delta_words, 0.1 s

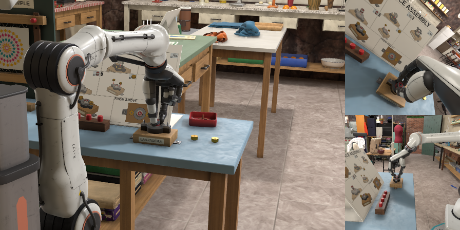R -39 459 1509, 1 100 0, 26 0 96, 13, tips 22 49 177, 34 84 178, 8 82 178, -14 60 80, -31 59 72. Base. Camera 1334, 1 29 96, 100 -3 0

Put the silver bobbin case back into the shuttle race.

R right 0 tipaway 0 close 13t500503499i499497500m500498499r500500500l501500501 B500500500
